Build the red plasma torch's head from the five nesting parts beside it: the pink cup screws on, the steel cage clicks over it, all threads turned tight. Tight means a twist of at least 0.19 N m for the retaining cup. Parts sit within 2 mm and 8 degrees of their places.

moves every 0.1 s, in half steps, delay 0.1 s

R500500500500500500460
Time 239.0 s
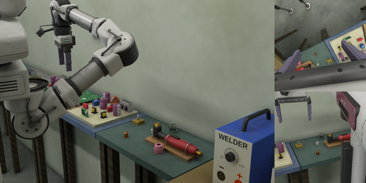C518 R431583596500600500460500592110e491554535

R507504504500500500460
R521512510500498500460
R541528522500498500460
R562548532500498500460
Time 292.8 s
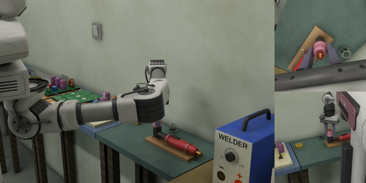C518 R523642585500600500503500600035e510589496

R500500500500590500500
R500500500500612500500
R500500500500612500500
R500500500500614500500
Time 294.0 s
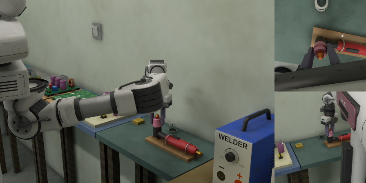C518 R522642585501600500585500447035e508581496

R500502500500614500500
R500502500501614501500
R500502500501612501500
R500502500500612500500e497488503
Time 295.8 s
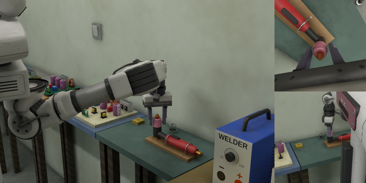C518 R523642585501600500401501486046e505568498

R500500500500416500500
R501500499500396500500
R501500499500396500500
R500500500500394500500
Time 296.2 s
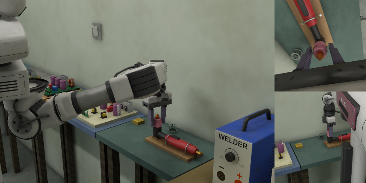C518 R523642585500600500418501443046e506571497

R500502500500394500500
R500500500500394500500
R500500500499394499500
R500500500499394499500
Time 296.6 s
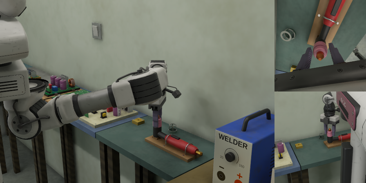C518 R523642585500600500479500402046e507576496

R499500501500394500500
R500500500500394500500
R500500500500394500500
R500500500500394500500
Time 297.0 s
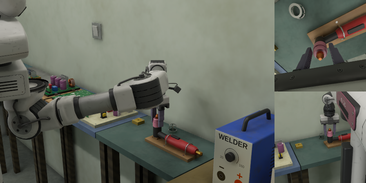C518 R523642585500600500552500414046e508579496

R500500500500394500500
R500500500500394500500e504524499
R500500500500394500500
R500502500500394500500
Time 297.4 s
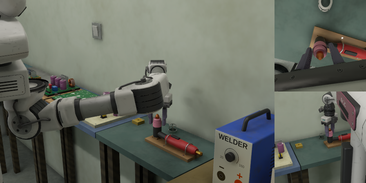C518 R523642585500600500596500473046e509583496

R500500500500394500500
R500500500500394500500
R500500500500400500486
R500500500500424500500
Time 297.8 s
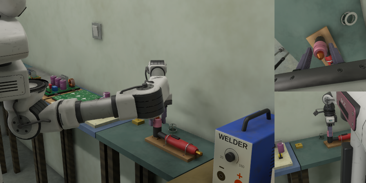C518 R523642585500600500589500546046e509586496

R500500500500450500500
R500500500500476500500
R500500500500492500500
hold
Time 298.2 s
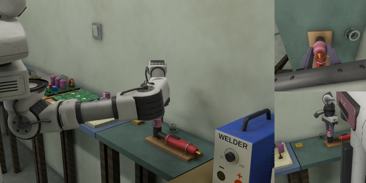C518 R523642585500600500563500577035e509587496

hold
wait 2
R500500500500546500500
R500500500500592500500
R500500500500614500500
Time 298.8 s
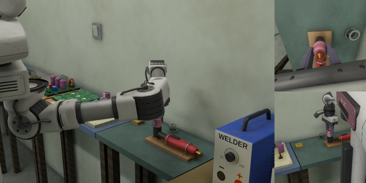C518 R523642585500600500571500570035e509587496

R500500500500614500500
R500500500500616500500
R500500500500616500500
R500500500500616500500
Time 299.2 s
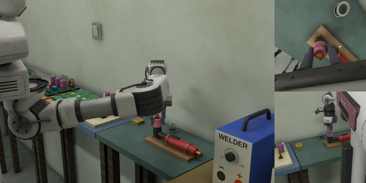C518 R522642585500600500600500497035e509584496

R500500500500616500500
R500500500500616500500e499492501
R500500500500616500500
R501500501500616500500
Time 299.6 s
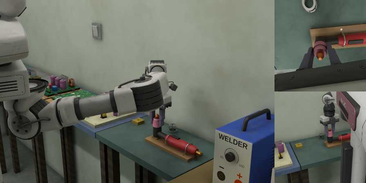C518 R522642585500600500566500425035e508581496

R500500500500618500500
R500500500500618500500
R500500500500618500500
R500500500500618500500
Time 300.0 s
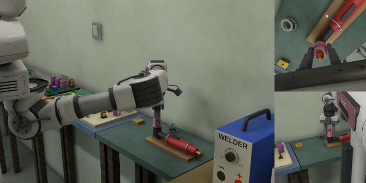C518 R522642585500600500490500400036e508577497

R500500500500614500500
R501500499500594500500
R501500499500566500500
R500500500500534500500
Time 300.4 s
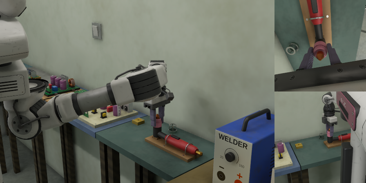C518 R523642585500600500424500435035e506573497

hold
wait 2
R500500500500502500518
hold
hold
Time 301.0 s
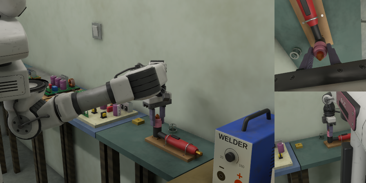C518 R523642585500600500416500446035e506572497

hold
hold
hold
hold
hold
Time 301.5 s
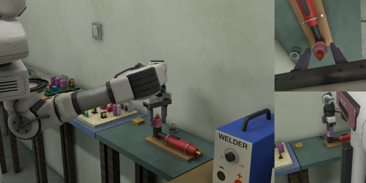C518 R523642585500600500416500446053e506572497

R500498500500458500504
R500496500500414500500
R500496500500390500500
R500496500500388500500
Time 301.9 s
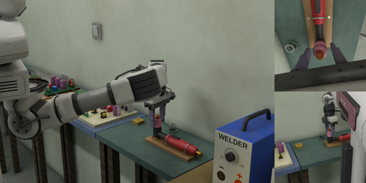C518 R523642585500600500442500419053e506573497

R500496500500390500500
R500496500500390500500
R500496500500388500500
R500496500500388500500
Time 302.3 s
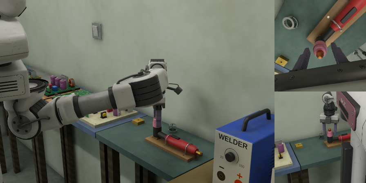C518 R523641585500600500517500401057e507577496

R500496500500390500500
R500496500500390500500
R500496500500388500500
R500496500500388500500
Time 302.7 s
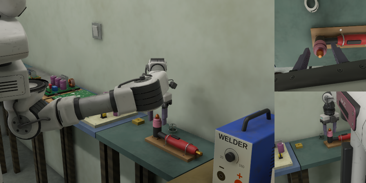C518 R523640585500600500582500442057e508580496

R500496500500390500500
R499496501500390500500
R500496500500388500500
R500496500500388500500
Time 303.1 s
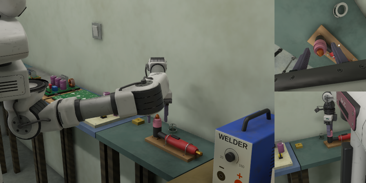C518 R522639585500600500598500517057e509583496

R501494501500390500500
R500494500500392500500
R500496500500402500500
R500494500500418500500
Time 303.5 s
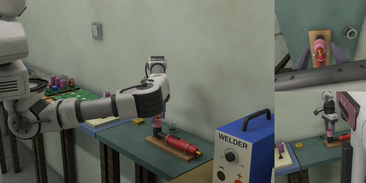C518 R523638585500600500558500581057e509585496

R500482500500450500500
R501466501500480500500
R506444506500488497500
R512434516499480493500
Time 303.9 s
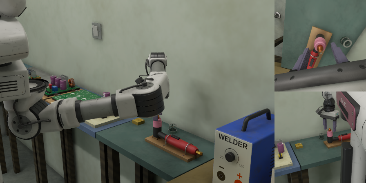C518 R523633585500600500530500595057e509584496

R532454536497472491500
R547488555499468490500
R557522562497468489500
R554540559499466487500
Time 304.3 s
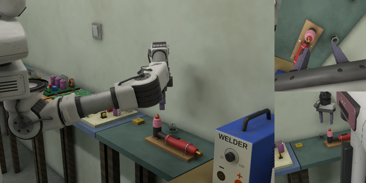C518 R530626594506600500511500599057e508580504

R547556555500466489500
R539566546502466490500
R529576533503466489500
R519576523503468489500
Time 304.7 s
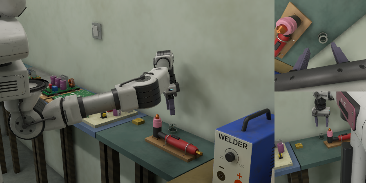C518 R539638604513599502486500599057e508585515

R511562512503476492500
R503542506502484496500
R500520500
R500506500501498499500
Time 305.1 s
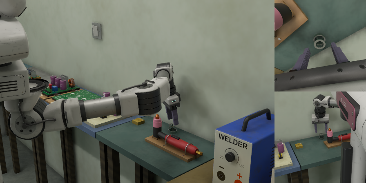C518 R541649606518598505471500596057e509591515

hold
hold
R499512499
R499524499
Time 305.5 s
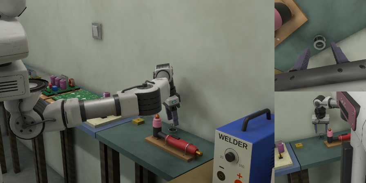C518 R541649606518598506471500596057e509591515

R499528499
R500522500e501518501
R500518500
R500518500500500500470
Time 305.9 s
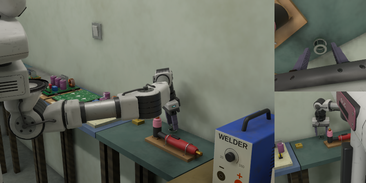C518 R541654606518598506471500596057e509594515

R500514500
hold
R500502500
hold
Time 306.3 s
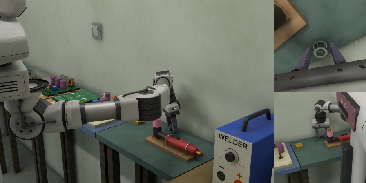C518 R541657606518598506471500596043e509596515

hold
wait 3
R500482500
R499458499
R496426496
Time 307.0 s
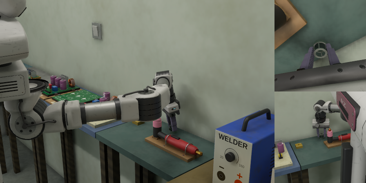C518 R541656606518598506471500596033e509595515

R490404490
R483392480
R474396467
R457412450
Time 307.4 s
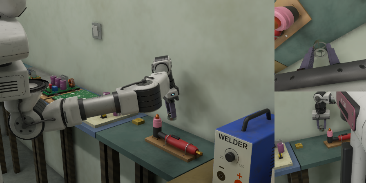C518 R539638604518598506471499596033e509586512

R445432437
R438458429
R439480431e497490431
R457506450e500506450
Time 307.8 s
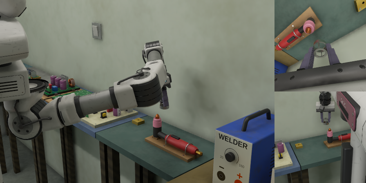C518 R529623592519598506471499596033e508577499

R478522474
R493522493
R497510500
hold
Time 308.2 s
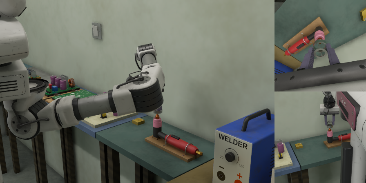C518 R523625585518598506471500596033e508579492

hold
R500510500
R500522500
R500534500
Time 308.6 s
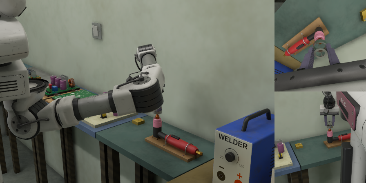C518 R522626585518598506471500596033e508579492

R501538501
R500534500
R500526500
R500520500
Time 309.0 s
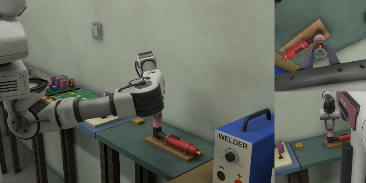C518 R523633585518598506471500596033e508582492

R503520500
R503524500
R504530502
R504532502
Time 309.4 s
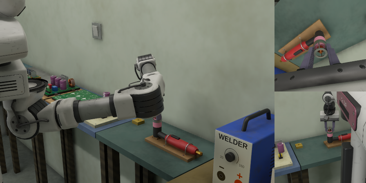C518 R522635585519598506471500596033e509583492

R504536502
hold
R503504503500500500500
hold
hold
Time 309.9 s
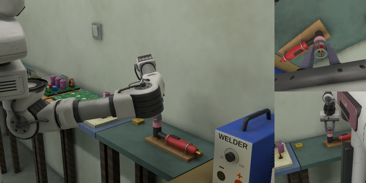C518 R522635585519598506471499596033e508583492

hold
hold
R501502501
hold
R500502500
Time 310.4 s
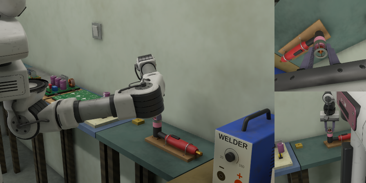C518 R522635585519598506471499596033e508583492

R500500500
R500498500
hold
hold
R500498500500500500525
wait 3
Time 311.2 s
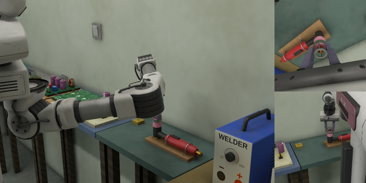C518 R522635585519598506471499596036e508583492

hold
hold
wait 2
R500482500
R500462500
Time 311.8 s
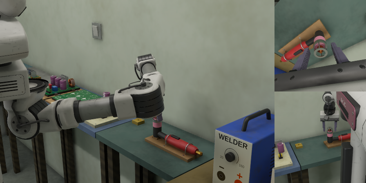C518 R522635585519598506471499596058e508583491

R500436500
R501422501
R501422501
R500438500
